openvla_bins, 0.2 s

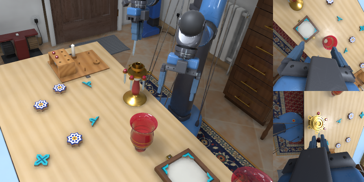R 1 -234 1101, -6 92 40, -62 28 -74, 16. L 128 5 829, -17 92 35, -96 -24 17, 94. Base. Camera 843, 7 -76 -64

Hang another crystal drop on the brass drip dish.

146 138 119 136 105 112 36 128 128 128 128 128 128 255 128 128 128
